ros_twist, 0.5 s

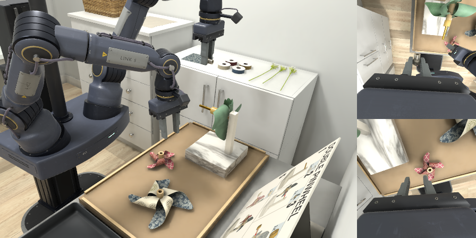R 477 19 113, 7 3 -100, -35 -93 -6, 36. L 494 211 295, 0 0 -100, -12 -99 0, 19. Base. Camera 863 -612 600, -42 75 -51, 86 51 3

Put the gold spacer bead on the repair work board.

right_twist: {linear: {x: 0.007, y: 0.059, z: 0.041}, angular: {x: -0.21, y: -0.64, z: 0.11}}
right_gripper: {position: 0.036}
left_twist: {linear: {x: 0.000, y: 0.001, z: 0.000}, angular: {x: 0.00, y: 0.00, z: 0.00}}
left_gripper: {position: 0.000}
cmd_vel: {linear: {x: 0.000, y: 0.000}, angular: {z: 0.000}}
